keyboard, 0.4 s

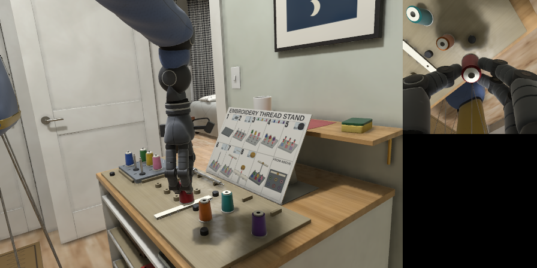R -63 269 673, 0 100 0, -21 0 -98, 24, tips 0 -24 176, 15 22 178, -15 23 178. Camera 422, -2 21 98, 100 8 0

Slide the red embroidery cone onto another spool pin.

> a44 r21 w81 x15 thumb 0 -1 0 index 0 1 0 middle 0 1 0
